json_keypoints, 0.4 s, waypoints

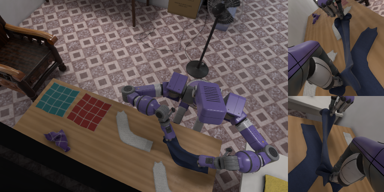R 369 -105 967, 0 0 -100, 63 77 0, 0, tips 15 38 125, 17 51 125, 7 45 63, -10 43 55. L 437 133 967, 2 0 -100, -15 99 0, 0, tips 15 -37 125, 17 -52 126, 6 -45 62, -10 -43 56. Base. Camera 827 -91 2184, -47 -21 -86, -42 91 1
{"right": {"points": [369.5, -104.8, 1086.7, 363.0, -112.7, 966.7, 375.7, -97.2, 966.7], "thumb": [15.2, 37.6, 124.8], "index": [16.7, 50.9, 125.5], "middle": [6.6, 44.9, 62.8], "ring": [-10.3, 43.0, 55.5]}, "left": {"points": [434.9, 133.4, 1087.1, 435.3, 143.3, 967.1, 438.3, 123.5, 967.1], "thumb": [14.7, -37.0, 125.4], "index": [16.5, -51.8, 125.7], "middle": [6.1, -44.8, 62.4], "ring": [-10.1, -43.0, 55.6]}, "base": [0.0, 0.0, 0.000]}

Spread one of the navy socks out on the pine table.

{"right": {"points": [369.6, -104.5, 1086.8, 363.1, -112.4, 966.8, 375.8, -97.0, 966.8], "thumb": [18.9, 67.1, 111.0], "index": [22.5, 22.3, 109.9], "middle": [6.6, 44.6, 63.4], "ring": [-10.3, 43.0, 55.4]}, "left": {"points": [434.9, 133.6, 1087.1, 435.3, 143.5, 967.1, 438.3, 123.7, 967.1], "thumb": [17.6, -62.6, 115.3], "index": [21.3, -27.5, 115.1], "middle": [6.1, -44.8, 62.8], "ring": [-10.1, -42.5, 55.7]}, "base": [0.0, 11.7, 0.002]}
